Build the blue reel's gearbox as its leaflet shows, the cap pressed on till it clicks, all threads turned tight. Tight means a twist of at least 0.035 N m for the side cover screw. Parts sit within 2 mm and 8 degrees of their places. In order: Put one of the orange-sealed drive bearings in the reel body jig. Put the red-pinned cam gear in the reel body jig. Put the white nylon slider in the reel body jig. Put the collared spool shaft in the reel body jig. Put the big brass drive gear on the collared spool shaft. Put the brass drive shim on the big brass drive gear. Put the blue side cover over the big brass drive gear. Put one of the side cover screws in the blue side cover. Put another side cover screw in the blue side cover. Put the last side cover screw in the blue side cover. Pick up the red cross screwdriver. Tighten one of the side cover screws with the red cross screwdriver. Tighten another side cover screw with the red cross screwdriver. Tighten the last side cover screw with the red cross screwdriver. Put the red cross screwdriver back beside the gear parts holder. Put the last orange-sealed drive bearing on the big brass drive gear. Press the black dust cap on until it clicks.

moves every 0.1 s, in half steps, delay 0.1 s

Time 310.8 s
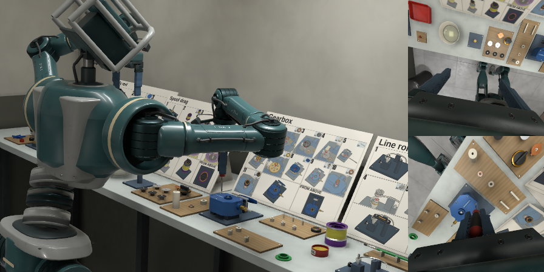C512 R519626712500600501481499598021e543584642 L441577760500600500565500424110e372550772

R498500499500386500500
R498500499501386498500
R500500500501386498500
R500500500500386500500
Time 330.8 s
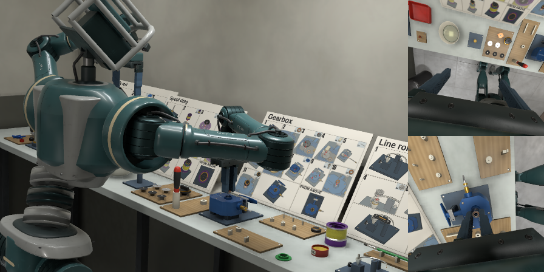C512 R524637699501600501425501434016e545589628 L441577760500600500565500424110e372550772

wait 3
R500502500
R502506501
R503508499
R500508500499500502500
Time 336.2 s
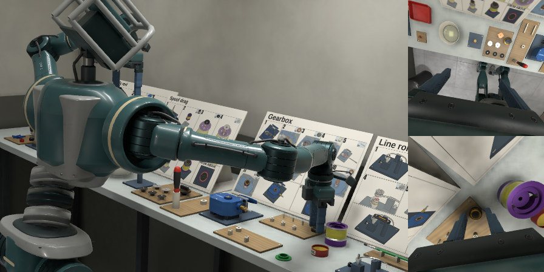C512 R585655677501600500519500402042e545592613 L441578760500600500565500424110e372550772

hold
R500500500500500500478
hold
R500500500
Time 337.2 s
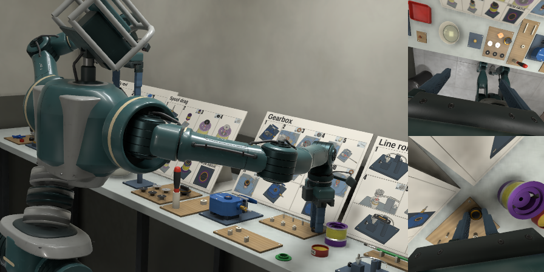C512 R585655677501600500519500402028e545593613 L441577760500600500565500424110e372550772

R497466501
R489454504500508500500
R476452508500518500490
R457454515500528500500
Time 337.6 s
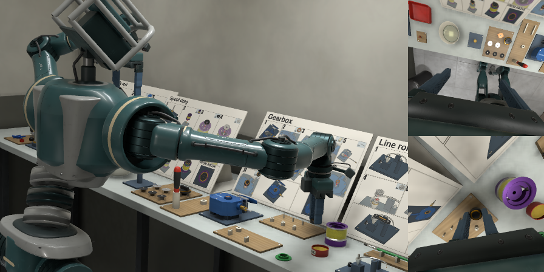C512 R584648677502600500515500401028e546590612 L441577760500600500565500424110e372550772

R439460521499532502500
R428466525499534502500
R425472526501536503500
R423478525502536501500
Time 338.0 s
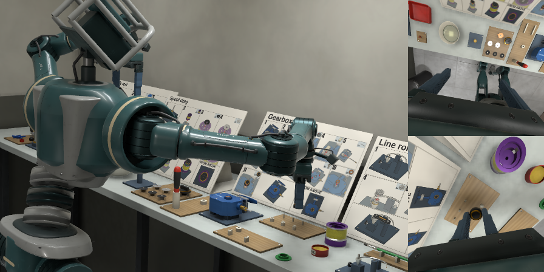C512 R570639682501600500490500400028e546588611 L441577760500600500565500424110e372550772

R423480527500536500500
R423482527499536502500
R423484527499536502500
R421488526500536500500
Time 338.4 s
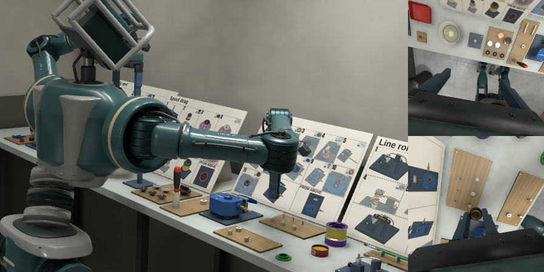C512 R554635688501600500464500407028e546587613 L441577760500600500565500424110e372550772

R420490528502536501500
R423494527501536503500
R423500525499534502500
R431506524500530500500
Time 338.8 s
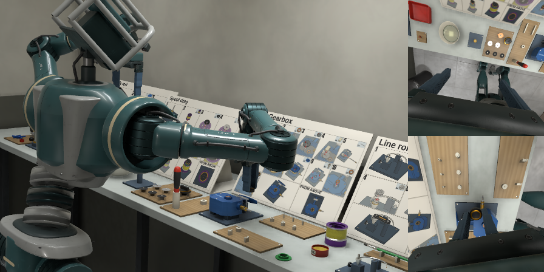C512 R537633695500600500441501420028e546587620 L441577760500600500565500424110e372550772

R444510519500526500500e497498534
R460512514500520500500e497502525
R473514509500516500500e498506513
R484516506501510503500
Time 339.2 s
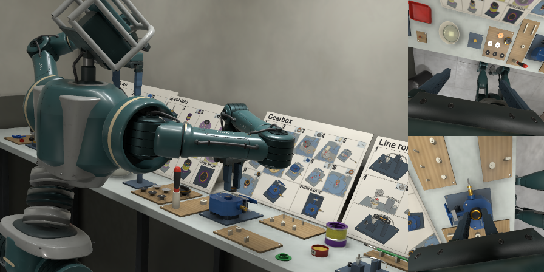C512 R525635699501600500427501431028e546588627 L441577760500600500565500424110e372550772

R494514504501506503500
R499508502500504500500
hold
hold
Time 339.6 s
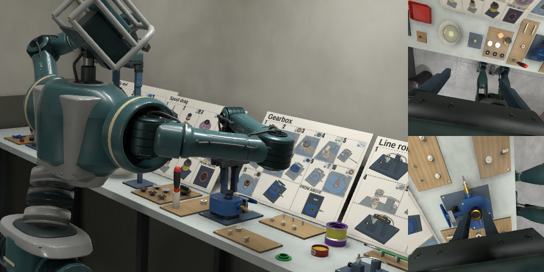C512 R524638699500600500424500435028e545589628 L441577760500600500565500424110e372550772

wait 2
R500504500
R500508500
R500510500
R500508500
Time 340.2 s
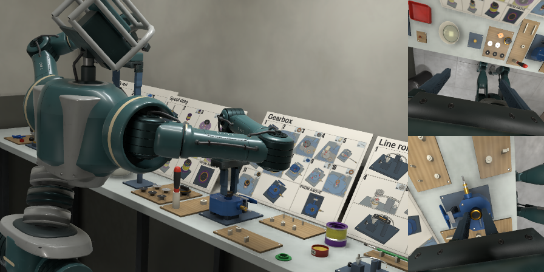C512 R524639699500600500424500435028e545589628 L441577760500600500565500424110e372550772

R500508500
R500508500
R500508500
R500508500
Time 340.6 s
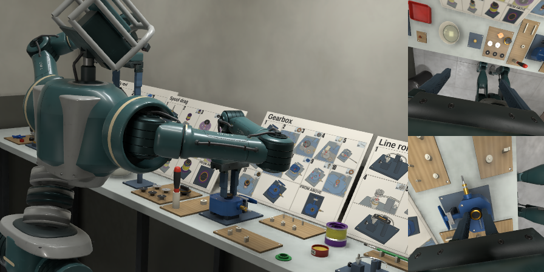C512 R524640699500600500424500435028e545590628 L441577760500600500565500424110e372550772

R500510500
R500512500
R500516500
hold
R501516498
hold
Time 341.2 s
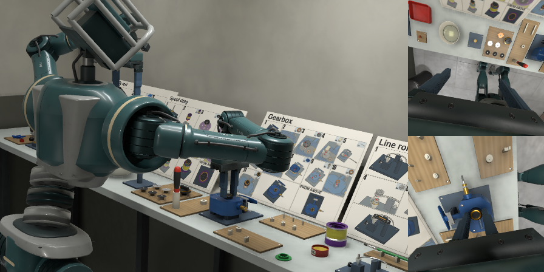C512 R524641700501600500424501435028e545590628 L441577759500600501565500424110e372550772

hold
R500510500
R500504500
R500500500
R501496498
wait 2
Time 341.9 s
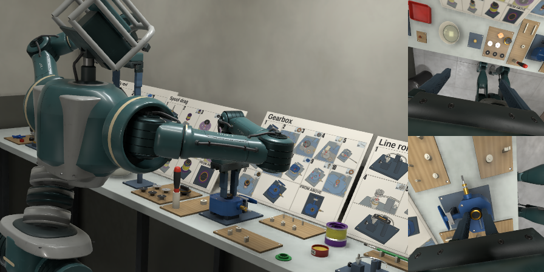C512 R524641700500600500424500435028e545590628 L441577760500600500565500424110e372550772

R500498500
R500500500500500500515
hold
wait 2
R500498500500500500504
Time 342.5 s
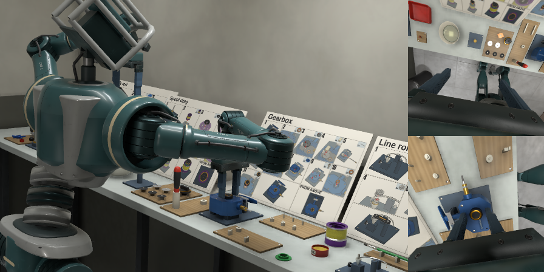C512 R524641699500600500424500435043e545590628 L441577760500600500565500424110e372550772

R500490500
R498480499500500500514
R497464496
R495448496500500500515
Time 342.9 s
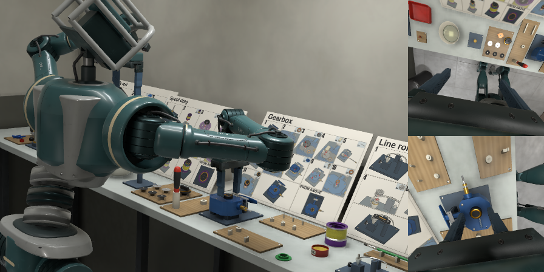C512 R524638699500600500424500435055e545589628 L441577760500600500565500424110e372550772

R489432490
R481426484
R477430478e501458494 Le502500501
R474442476e500450491
